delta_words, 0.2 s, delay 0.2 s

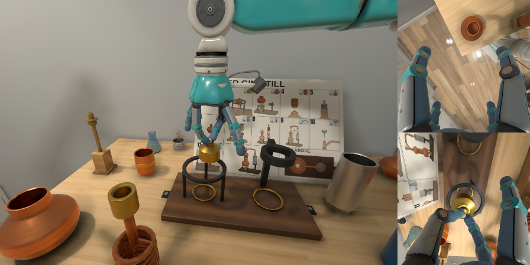R 24 152 315, 1 100 0, -75 1 -66, 4, tips 0 -8 123, 78 0 121, 0 10 124, -75 0 122. L -384 -44 162, 0 100 0, 98 0 21, 126, tips 0 73 123, 73 0 123, 0 -73 123, -73 0 123. Base. Head -12 24. Camera 322, 0 41 91, 100 0 0

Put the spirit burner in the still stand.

R left 11 down 70 near 2 ccw 1 tipleft 1 close 4t500521484i500500500m500470475r500500500 L right 0 tipaway 0 B500500500
